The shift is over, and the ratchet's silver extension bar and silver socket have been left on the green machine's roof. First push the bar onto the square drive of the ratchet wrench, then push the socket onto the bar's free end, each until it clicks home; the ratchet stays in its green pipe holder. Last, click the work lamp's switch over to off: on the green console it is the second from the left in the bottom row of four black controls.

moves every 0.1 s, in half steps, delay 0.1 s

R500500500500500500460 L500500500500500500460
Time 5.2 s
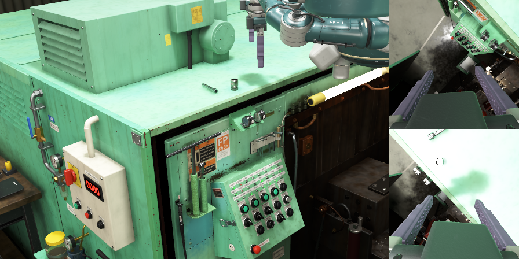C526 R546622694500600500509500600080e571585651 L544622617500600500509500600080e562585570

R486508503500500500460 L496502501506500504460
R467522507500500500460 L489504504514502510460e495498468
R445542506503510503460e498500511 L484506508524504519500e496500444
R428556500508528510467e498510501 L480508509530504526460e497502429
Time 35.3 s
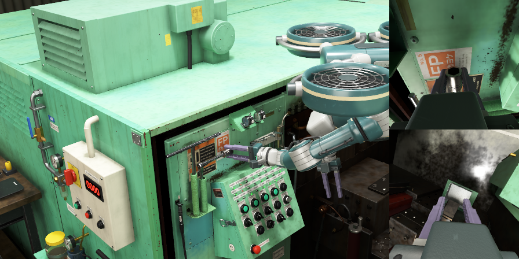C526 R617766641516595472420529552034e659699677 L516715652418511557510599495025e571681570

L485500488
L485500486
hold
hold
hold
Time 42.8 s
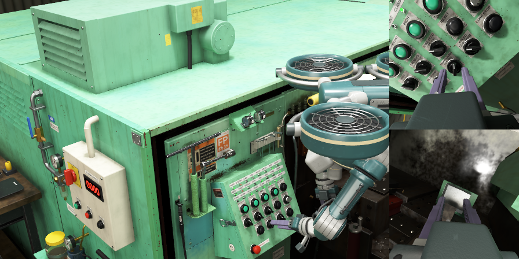C526 R617795641516595472420529552034e659729677 L558787634442540571572565523028e586727549

L489508512500500500472
hold
hold
hold
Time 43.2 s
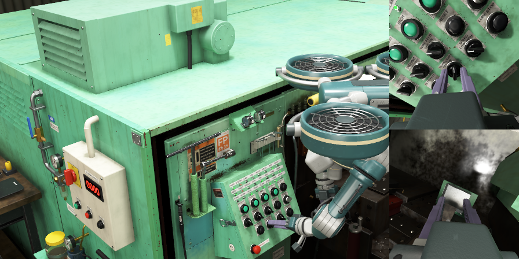C526 R617795641516595472420529552034e659729677 L557788635442540571572565523014e586727551

hold
hold
L500500500502496495500
L500500500519486476500
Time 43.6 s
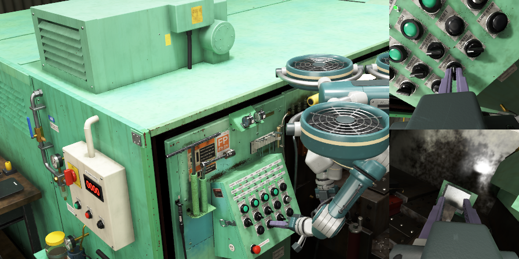C526 R617795641516595472420529552034e659729677 L557788635442540571573564524007e586727551

L500500500541472452500
L500500500557460432500e518510490
L500500500564456423500
L500500500567454418500
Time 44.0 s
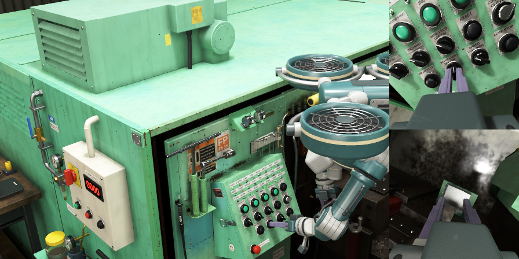C526 R617795641516595472420529552034e659729677 L557788635442540571581519556007e590729549

L500500500567454418500
L500500500564454421500
L501500502559458427500e521510495
L501500502546468444500
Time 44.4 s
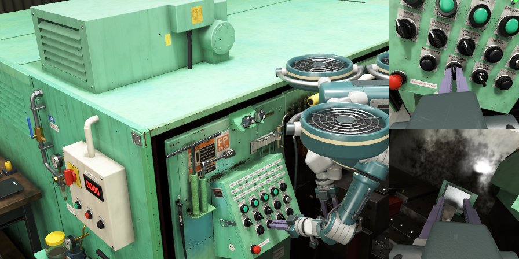C526 R617795641516595472420529552034e659729677 L557788635442540571552452571007e595732547

L501500502530480464500
L501500502515490482500
hold
hold
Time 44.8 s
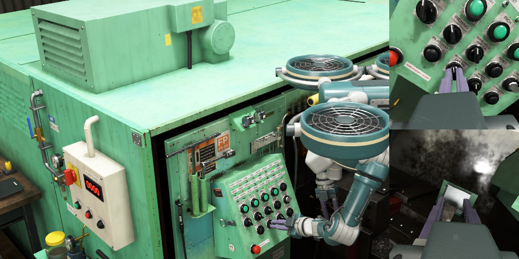C526 R617795641516595472420529552034e659729677 L557788635442540571536435567007e597733547

hold
L501500502500500500515
hold
hold
hold
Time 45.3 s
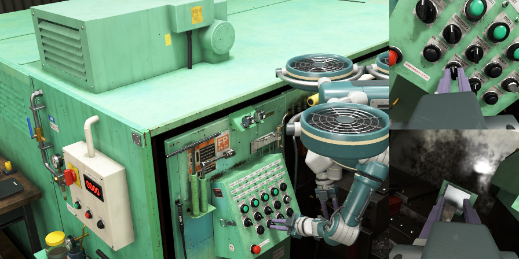C526 R617795641516595472420529552034e659729677 L557788635442540571536435567021e597733547

hold
hold
L506496492
L516488480
L532480459
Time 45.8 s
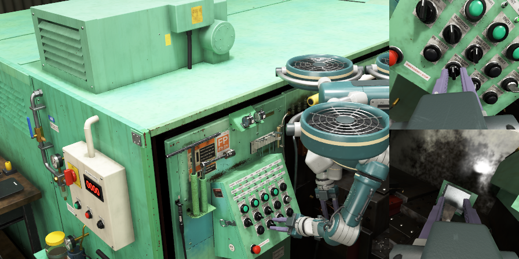C526 R617795641516595472420529552034e659729677 L558787634442540571536435567022e597732545

L548470443
L551466440e517478433
L542470451
L525480468
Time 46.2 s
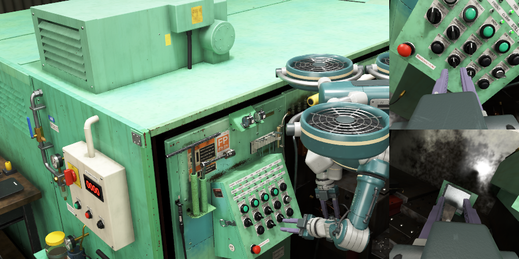C526 R617795641516595472420529552034e659729677 L567781623442540570536435567022e600729533

hold
hold
L500500500
hold
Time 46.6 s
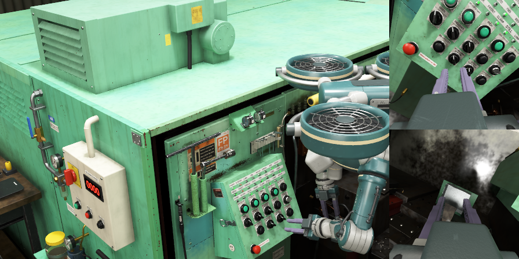C526 R617795641516595472420529552034e659729677 L568780621442540571536435567022e601728531

hold
hold
hold
hold
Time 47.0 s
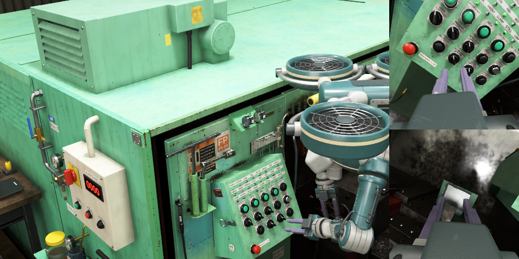C526 R617795641516595472420529552034e659729677 L568780621442540571536435567022e601728531

hold
hold
hold
hold
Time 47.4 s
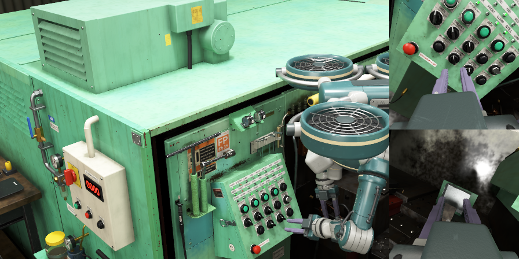C526 R617795641516595472420529552034e659729677 L568780621442540571536435567022e601728531

done
